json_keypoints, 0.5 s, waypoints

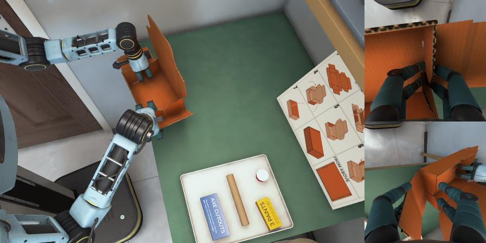R 442 -13 128, 24 43 -87, 11 88 47, 51, tips 18 -34 131, 19 33 131, -19 33 131, -19 -38 131. L 495 236 20, 11 -6 -99, 10 99 -5, 0, tips 19 8 130, 19 -5 128, -19 -8 129, -19 6 130. Base. Camera 411 -405 901, 14 41 -90, 92 -40 -4
{"right": {"points": [413.7, -64.6, 232.7, 437.9, -43.8, 111.7, 445.9, 18.5, 144.8], "thumb": [18.4, -33.8, 131.2], "index": [18.6, 33.3, 131.5], "middle": [-18.6, 32.7, 131.0], "ring": [-18.6, -38.3, 131.0]}, "left": {"points": [481.3, 243.3, 138.5, 495.8, 246.0, 19.0, 493.9, 226.1, 20.0], "thumb": [18.7, 7.6, 130.3], "index": [18.6, -5.3, 128.1], "middle": [-18.6, -8.5, 129.2], "ring": [-18.6, 6.4, 130.1]}, "base": [0.0, 0.0, 0.000]}

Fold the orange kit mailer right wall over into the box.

{"right": {"points": [433.2, 27.1, 226.7, 461.1, 50.0, 108.8, 461.6, 101.2, 132.4], "thumb": [18.8, -30.1, 130.0], "index": [18.6, 27.4, 130.2], "middle": [-18.6, 27.4, 130.0], "ring": [-18.6, -30.1, 130.5]}, "left": {"points": [478.7, 241.7, 127.2, 493.5, 244.1, 7.7, 491.5, 224.2, 8.7], "thumb": [18.5, -3.4, 125.6], "index": [18.6, 8.3, 122.6], "middle": [-18.6, 2.5, 124.2], "ring": [-18.6, -7.9, 123.0]}, "base": [0.0, 0.0, -0.001]}
